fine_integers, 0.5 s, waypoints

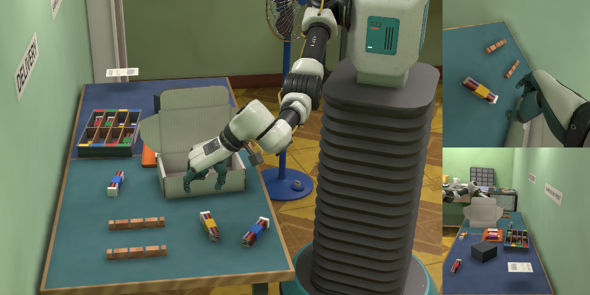R 659 -306 95, -23 -21 -95, 60 -80 3, 38, tips 15 10 124, 15 83 125, 6 44 74, -10 40 66, -21 39 60. Base. Camera 1870 244 881, -82 -34 -46, -38 93 -1
65923,-30581,9467,28323,9316,-4273,3798,1481,1042,12417,1504,8317,12541,590,4363,7416,-991,4013,6587,-2121,3878,5963,0,0,0

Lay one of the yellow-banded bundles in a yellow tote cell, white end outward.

66256,-29922,5522,28543,9411,-3652,3790,1480,971,12430,1507,8325,12540,582,4360,7341,-994,4016,6540,-2093,3871,5969,-4,-24,0
